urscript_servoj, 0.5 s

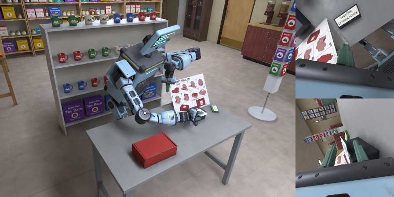R joints 79 19 -73 77 107 -15 34, 600 83 79, 38 89 -26, -10 -24 -97, 45. L joints 135 22 -95 134 103 -80 36, 299 53 220, 0 -1 -100, -96 -29 0, 0. Torso joints 391. Base. Camera 1012 -1340 1014, -47 73 -49, 83 56 4
servoj([1.3733, 0.3342, -1.2699, 1.3427, 1.8744, -0.2665, 0.5906]) # right
rq_move(152) # right
servoj([2.3631, 0.3871, -1.6608, 2.3314, 1.7898, -1.3916, 0.6348]) # left
rq_move(255) # left
set_torso([0.391])
set_base([0.000, 0.000, 0.0000])

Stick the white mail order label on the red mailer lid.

servoj([1.3753, 0.3158, -1.2689, 1.3227, 1.8704, -0.2659, 0.5874]) # right
rq_move(244) # right
servoj([2.3620, 0.3877, -1.6608, 2.3309, 1.7902, -1.3911, 0.6337]) # left
rq_move(254) # left
set_base([0.000, 0.000, -0.0001])
